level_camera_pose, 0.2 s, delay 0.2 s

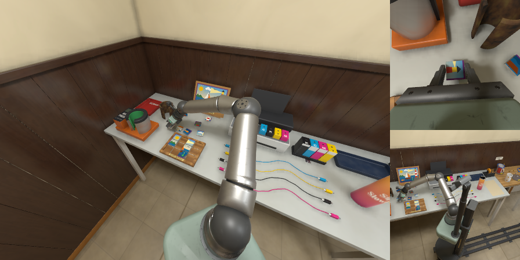R -175 619 680, -50 81 29, 50 -1 87, 47. Base. Head -21 45. Camera 678, 0 71 70, 100 0 0
R456655420450581529550499587047 B500500500 E500500

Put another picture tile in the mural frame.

R477649403449582527547500588038
